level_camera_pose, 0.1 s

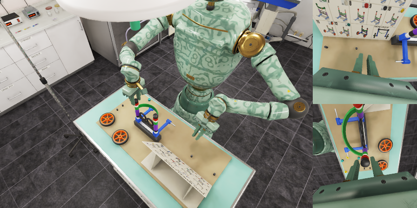R -122 719 595, -1 100 -2, -60 -2 -80, 33. L 183 828 445, -42 85 -32, -60 0 80, 14. Base. Camera 958, -2 78 62, 100 2 0
R470680399499600498440498420033 L546707361458585468440500580014 B500500500

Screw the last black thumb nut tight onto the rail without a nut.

R469680399499600498440498420000
